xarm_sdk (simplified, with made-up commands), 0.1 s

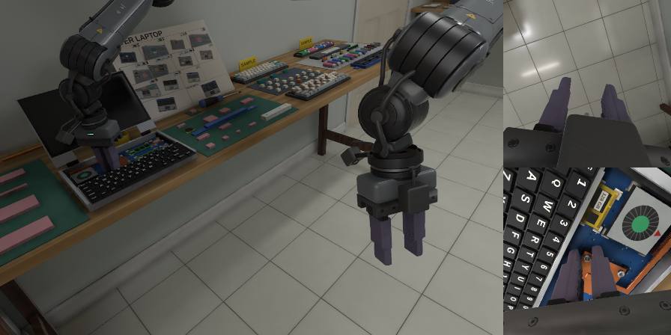R 635 -368 24, 0 0 -100, 38 -92 0, 15. L 646 333 69, 21 22 -95, 72 -69 0, 41. Base. Camera 1020 337 446, -69 -47 -55, -51 86 -8
right.set_servo_cartesian([634.5, -368.3, 23.9, 180.0, -0.1, 22.5])
right.set_gripper_position(138)
left.set_servo_cartesian([645.8, 333.1, 68.6, -179.9, -18.0, 46.3])
left.set_gripper_position(371)
base.move(0.0, 0.0, 0.0)

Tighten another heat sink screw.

right.set_servo_cartesian([635.3, -367.7, 23.9, 180.0, -0.1, 49.5])
left.set_servo_cartesian([646.1, 333.7, 68.9, -179.9, -18.0, 46.3])
